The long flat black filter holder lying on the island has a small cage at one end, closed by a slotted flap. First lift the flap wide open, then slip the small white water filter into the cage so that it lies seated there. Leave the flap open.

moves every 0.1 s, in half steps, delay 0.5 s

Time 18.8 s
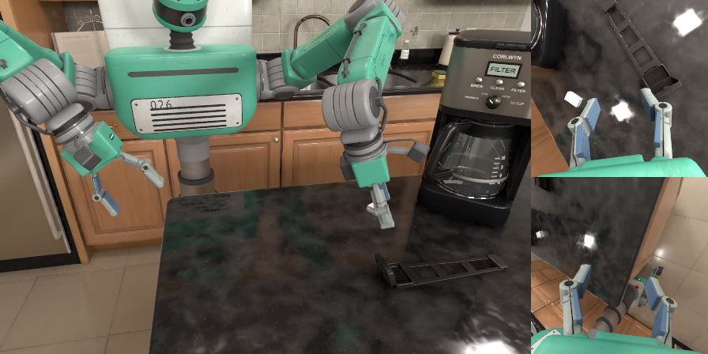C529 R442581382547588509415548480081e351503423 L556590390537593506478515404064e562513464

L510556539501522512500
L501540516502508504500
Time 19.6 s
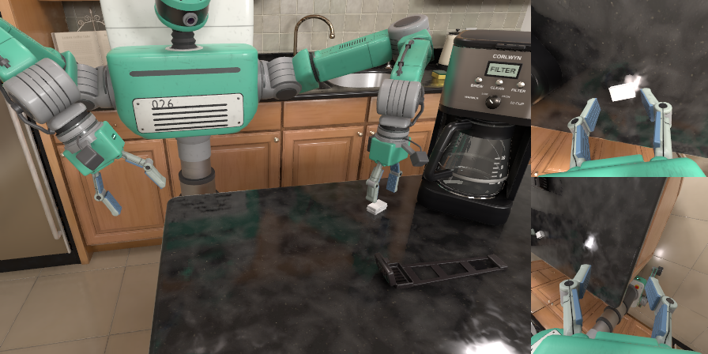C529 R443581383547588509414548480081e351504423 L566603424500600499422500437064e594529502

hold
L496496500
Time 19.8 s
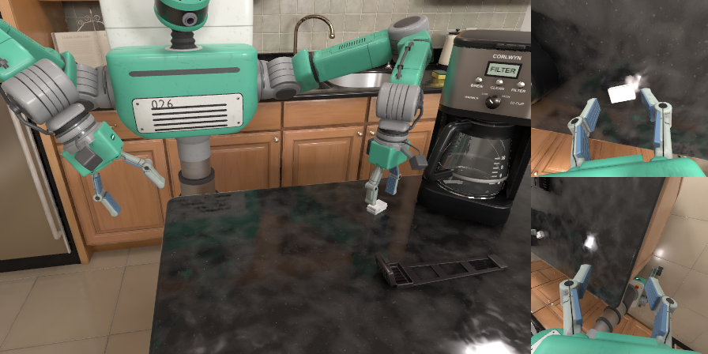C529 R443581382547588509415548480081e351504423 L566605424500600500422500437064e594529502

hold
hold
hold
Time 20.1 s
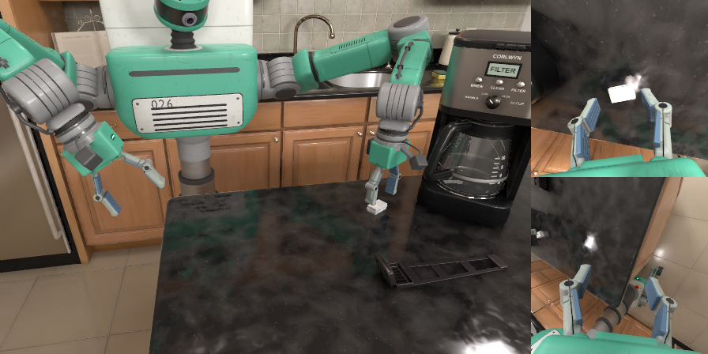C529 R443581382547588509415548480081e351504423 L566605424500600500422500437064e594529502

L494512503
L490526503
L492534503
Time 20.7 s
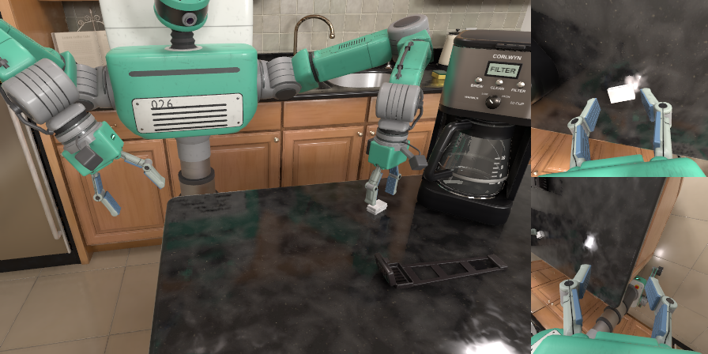C529 R443581382547588509415548480081e351503423 L566605424500600500422500437064e594529501

hold
L496494500498500500479
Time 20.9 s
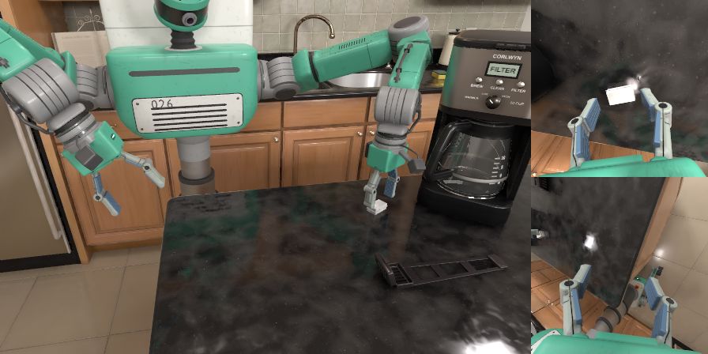C529 R443581382547588509415548480081e351503423 L565607424500600500422500437064e594530500

hold
L498496502
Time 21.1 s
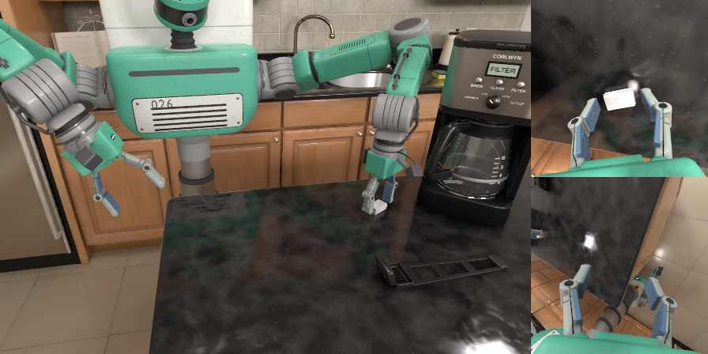C529 R443581382547588509415548480081e351503423 L565611424500600500422501437064e594531499

hold
hold
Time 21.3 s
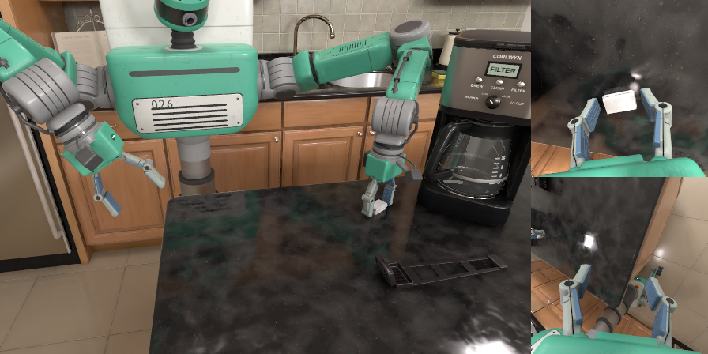C529 R443581382547588509414548480081e351503423 L565612424500600500422500437064e594532499

hold
hold
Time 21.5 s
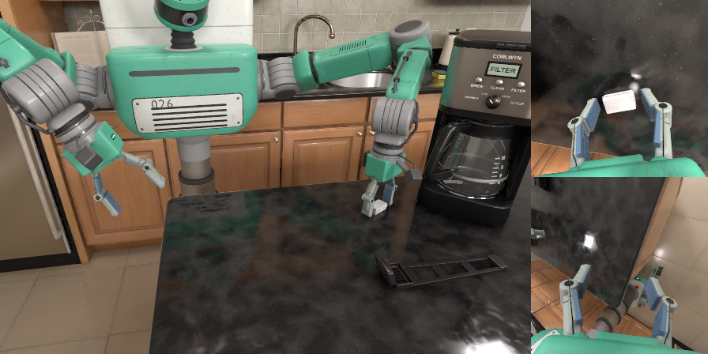C529 R443581382547588509415548480081e351503423 L565612424500600500422500437064e594532499

hold
hold
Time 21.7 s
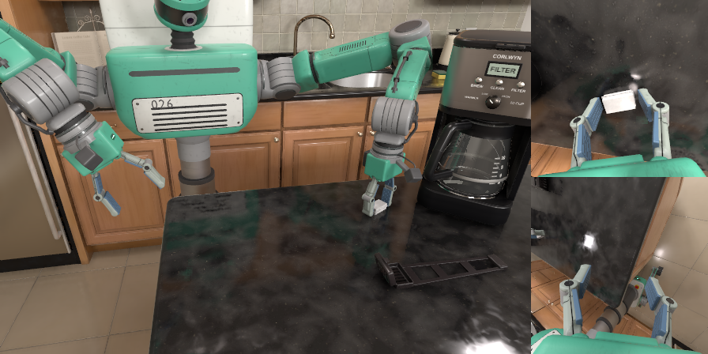C529 R443581382547588509415548480081e351503423 L565612424500600500422500437046e594532500

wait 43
L498484502
L498464502
L496432500
L491410495500498500500
L471406466502484500500e471456468
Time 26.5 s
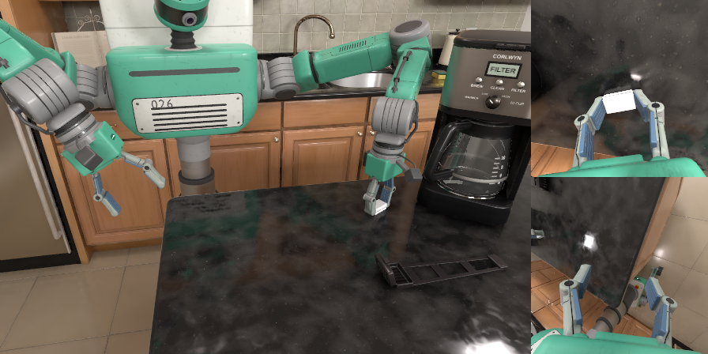C529 R443581382547588509415548480081e351503423 L565612424500600500422500437043e594532500

L444420435502468500500e451450428
L423454405502456500500e432454394
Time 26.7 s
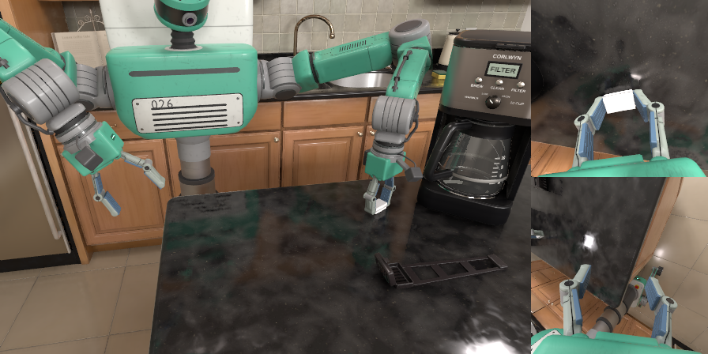C529 R443581382547588509415548480081e351503423 L565611424500600500422500437043e594531500

L416486391500448500500e421466381
L431510384500440500500e417488379
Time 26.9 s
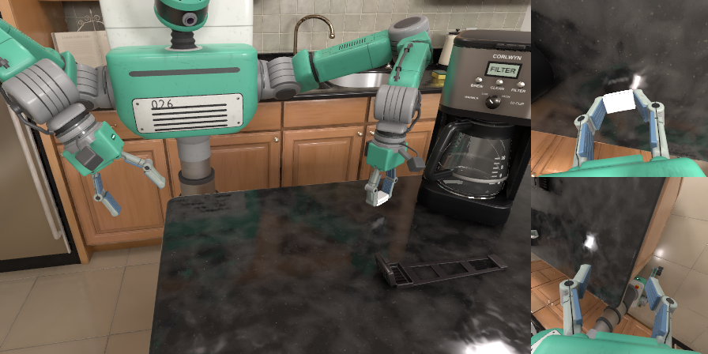C529 R443581382547588509414548480081e351503423 L565603424500600499422500437043e594530501

L457514379498434500500e417506385
L507516381498430500500e431526402
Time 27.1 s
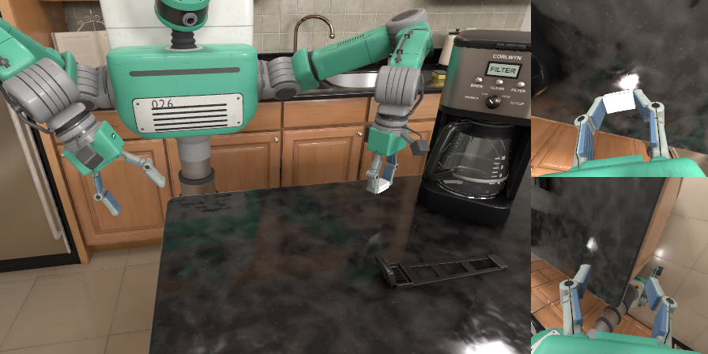C529 R443581383547588509414548480081e351504423 L562594419500600500427500432043e592525500

L550516389498428500500e442542415
L576516407498436500500e456552430
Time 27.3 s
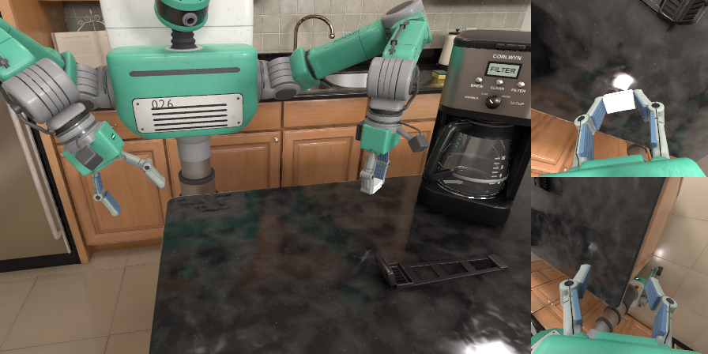C529 R443581382547588509414548480081e351504423 L554590409500600501439500421043e585520490

L576512427498446498500e462556439
L560506450498462498500
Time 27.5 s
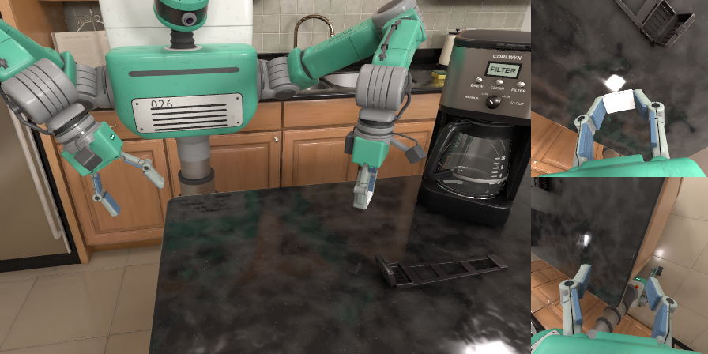C529 R443581382547588509415548480081e351503423 L548592397500600501458501409043e577518477

L540504472498476498500
L521500490498488498500
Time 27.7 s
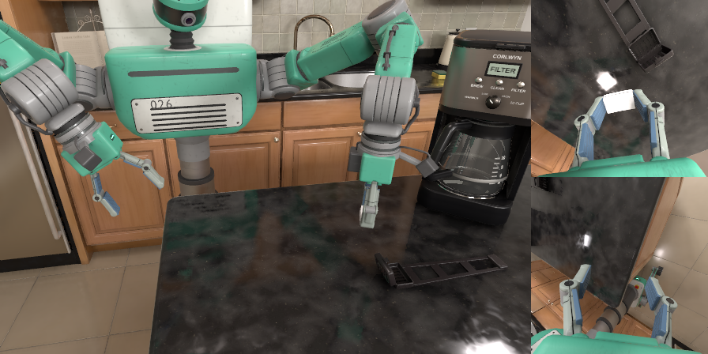C529 R443581382547588509415548480081e352503423 L548593387500600501475501403043e570519467

hold
hold
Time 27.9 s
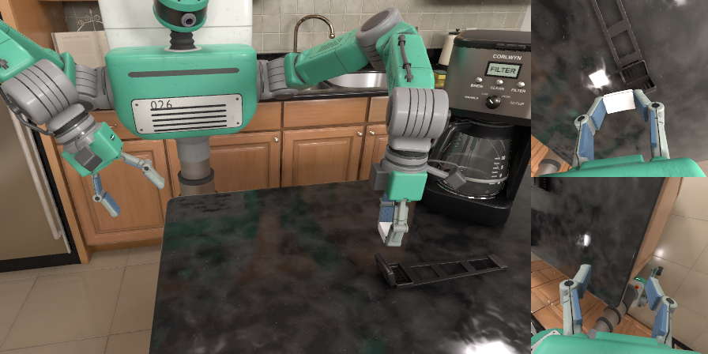C529 R443581382547588509414548480081e352504423 L557595375499600501503501400043e565524460

hold
hold
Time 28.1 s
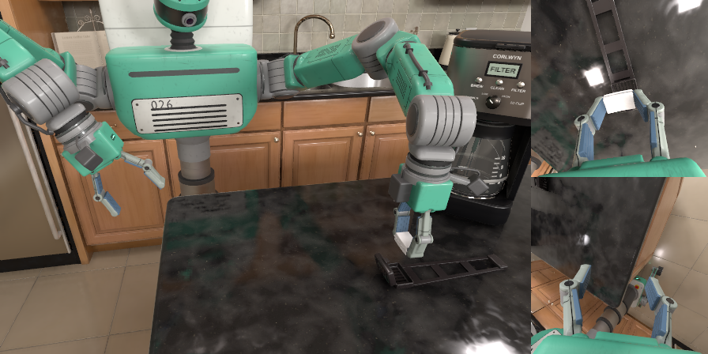C529 R443581382547588509414548480081e351503423 L562596370499600501515501401043e562529455

hold
hold
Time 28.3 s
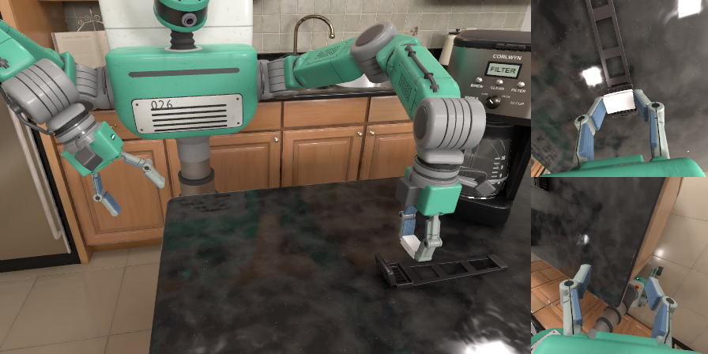C529 R443581382547588509415548480081e351503423 L564596369499600501518501402043e561530454

hold
L490506503
L480516502
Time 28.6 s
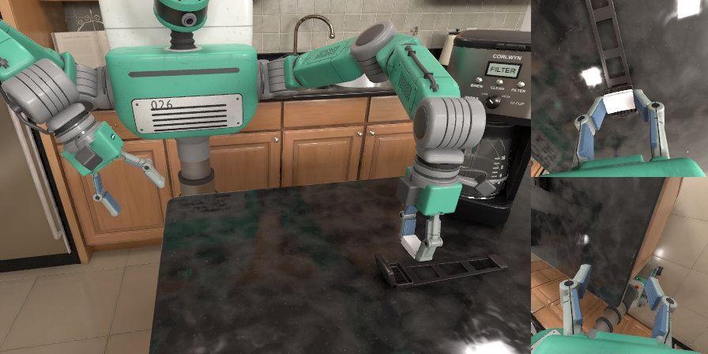C529 R443581382547588509415548480081e351503423 L564596369500600500518500402043e561530454

L474534500
L476544500
L484544501
L492530503
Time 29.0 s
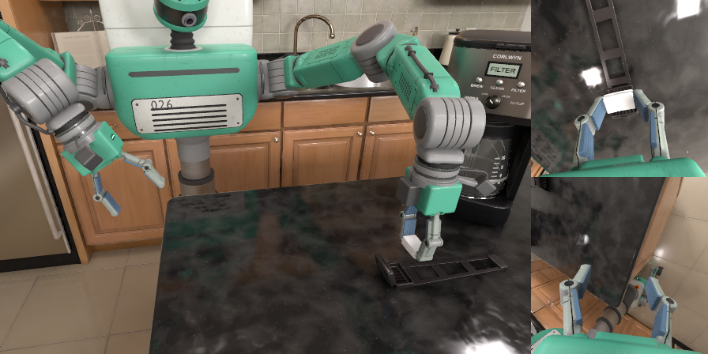C529 R443581382547588509415548480081e351503423 L564596369500600500518500402043e561530454

L498514502
hold
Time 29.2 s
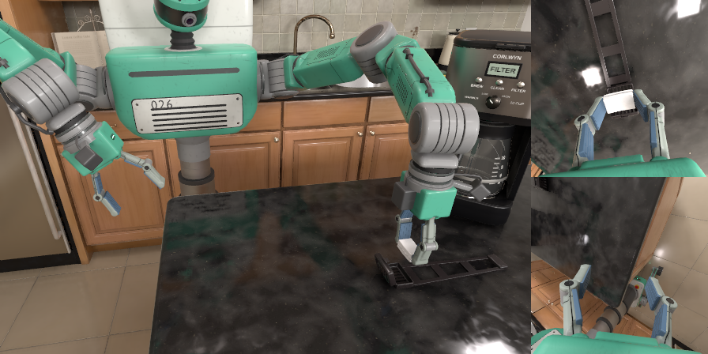C529 R443581382547588509415548480081e351503423 L563598369500600500518500402043e561530454

hold
hold
